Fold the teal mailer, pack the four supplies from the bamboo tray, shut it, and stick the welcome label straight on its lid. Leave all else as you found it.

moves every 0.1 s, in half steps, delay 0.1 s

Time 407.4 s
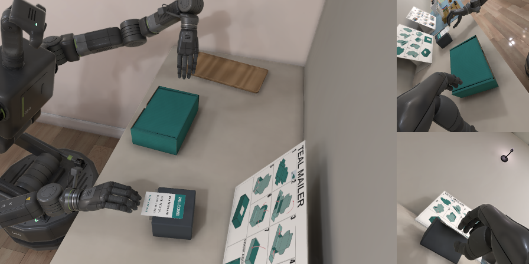C546 R464700375588547493547412496024t515528625i521566625m504566625r488567622l473569609e336707358 L492679516497599512504489599096t515512623i521394624m504393626r487394622l472396602e439671559

R537496497
R531494500 L497498501
R521496501
R509496501
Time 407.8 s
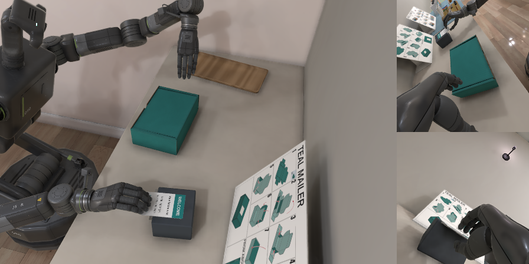C546 R471700375588547493547412495024t515528625i521566625m504566625r488567622l473569609e342708359 L492679516497599512504489599096t515512623i521394624m504393626r487394622l472396602e439671558

hold
hold
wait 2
Rt500505500i500496500m500495500r500495500l499495500
Ri500495500
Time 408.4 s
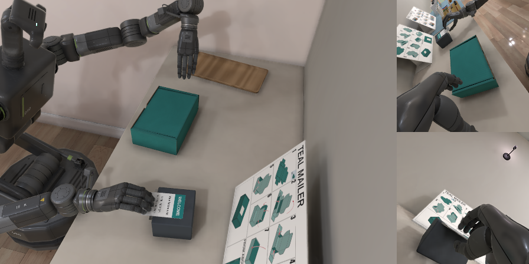C546 R472699375588547493547412496022t515528625i521565625m504566626r487566622l473568609e343708359 L492679516497599512504489599096t515512623i521394624m504393626r487394622l472396602e439671558

Rt500505500i500495500m500494500r500495500l500495500
Rt500505500i500495500m500494500r500495500l500494500
Rt500505500i500495500m500494500r500495500l500494500
Rt500505500i500495500m500494500r500495500l500494500
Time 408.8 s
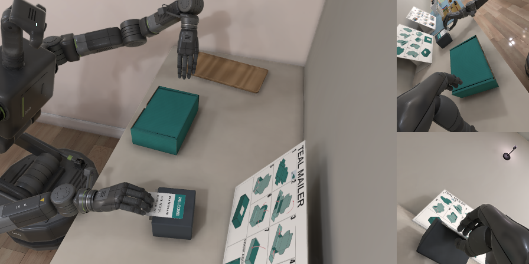C546 R472699375588547493547412496009t515535625i521559626m504558626r487559622l472560610e343708359 L492679516497599512504489599096t515512623i521394624m504393626r487394622l472396602e439671558

Rt500505500i500495500m500499500r500494500l500494500
Rt500505500i500494500m500500499r500494500l500495500
Rt500505500i500499500r500495500
Rt500504499i500497499m500496499r500498499l500496500
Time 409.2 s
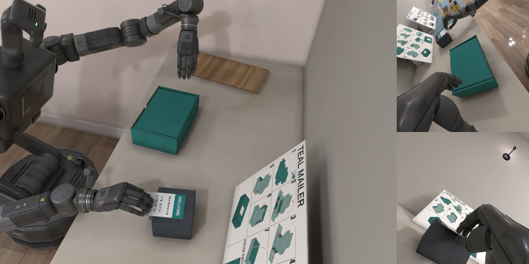C546 R472699375588547493547412496004t515538625i521556627m504557625r487554623l472554610e342708359 L492679516497599511504489599096t515512623i521394624m504393626r487394622l472396602e439671558

Rt501508497i499495498r500497499
Ri499494497m500496499
Rt501509496i499492497m500495498l500498499
Rt501509496m500494498r501496498
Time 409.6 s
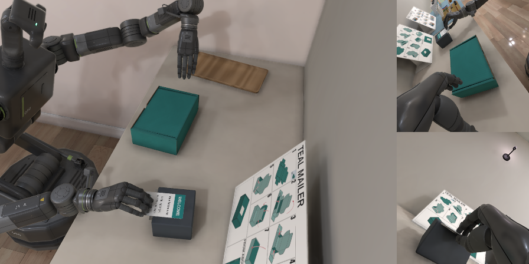C546 R472699375588546492546411496000t515541624i521555625m504556625r487554622l472551609e343708359 L492679516497599511504489599096t515512623i521394624m504393626r487394622l472396602e439671558

Rt501510497i500492498l500499500
Rt501510497
hold
hold
